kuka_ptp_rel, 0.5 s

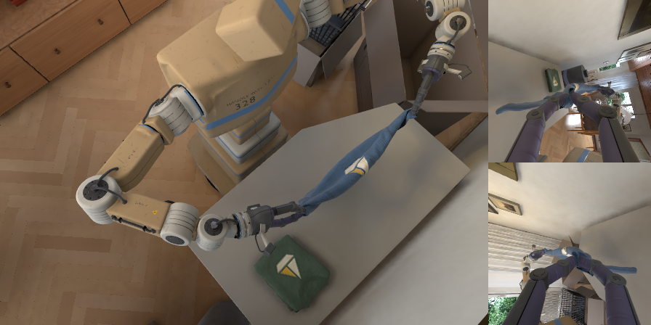R joints 140 65 -122 109 -14 31 -94, 467 -187 1135, 40 86 -31, 15 -40 -90, 0, tips 0 4 144, 0 20 145. L joints 129 72 -109 104 -25 39 -105, 469 241 1120, 40 -86 -31, -15 -40 90, 0, tips 0 9 147, 0 -7 148. Torso joints 390. Base. Camera 464 -358 1941, -22 17 -96, 65 76 -2

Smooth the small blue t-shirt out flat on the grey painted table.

R: PTP_REL {A1 -0.43, A2 0.69, A3 -0.40, A4 0.09, A5 0.38, A6 -0.12, A7 -2.21}
L: PTP_REL {A1 0.86, A2 0.15, A3 0.55, A4 -0.03, A5 -0.63, A6 -0.17, A7 -0.94}
